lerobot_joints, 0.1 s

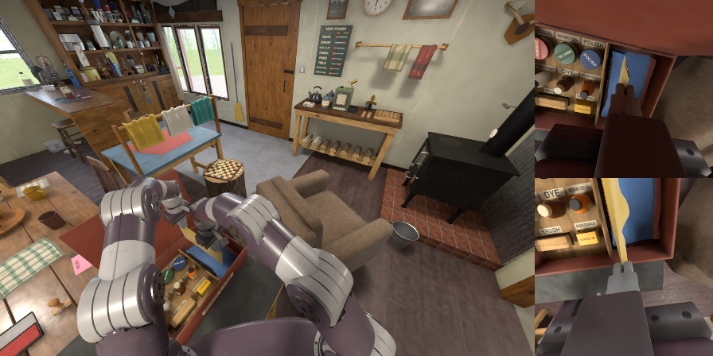R joints -43 42 19 67 1 51 -11, 426 150 230, 0 1 -100, 80 -60 -1, 3. L joints 11 39 20 71 -5 46 45, 549 298 233, 6 7 -100, 80 -60 0, 3. Torso joints 808. Base. Camera 28 -9 894, 77 -10 -63, -13 -99 0
{"right_j1.pos": -42.6, "right_j2.pos": 42.0, "right_j3.pos": 18.9, "right_j4.pos": 67.5, "right_j5.pos": 0.6, "right_j6.pos": 51.3, "right_j7.pos": -10.9, "right_grip.pos": 3, "left_j1.pos": 11.0, "left_j2.pos": 39.0, "left_j3.pos": 20.4, "left_j4.pos": 70.9, "left_j5.pos": -4.8, "left_j6.pos": 45.8, "left_j7.pos": 45.4, "left_grip.pos": 3, "t1.pos": 807.6, "forward.pos": 0.0, "left.pos": 0.0, "turn_left.pos": 0.0}

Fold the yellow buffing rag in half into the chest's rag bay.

{"right_j1.pos": -42.7, "right_j2.pos": 42.2, "right_j3.pos": 19.0, "right_j4.pos": 67.5, "right_j5.pos": 0.6, "right_j6.pos": 51.1, "right_j7.pos": -10.7, "right_grip.pos": 2, "left_j1.pos": 11.1, "left_j2.pos": 39.1, "left_j3.pos": 20.4, "left_j4.pos": 70.8, "left_j5.pos": -4.9, "left_j6.pos": 45.6, "left_j7.pos": 45.3, "left_grip.pos": 5, "t1.pos": 807.6, "forward.pos": -0.1, "left.pos": 0.1, "turn_left.pos": 0.0}
